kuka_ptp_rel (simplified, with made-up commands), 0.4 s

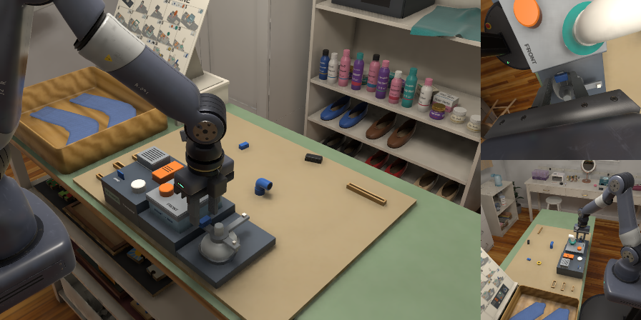R joints 38 36 99 6 49 -133, 380 -224 105, 0 11 -99, 100 1 0, 38. Torso joints 537. Base. Camera -69 -800 716, 58 60 -56, 71 -70 -2

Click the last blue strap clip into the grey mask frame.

PTP_REL {A1 -1.25, A2 -7.78, A3 -3.97, A4 -0.73, A5 11.54, A6 2.85}
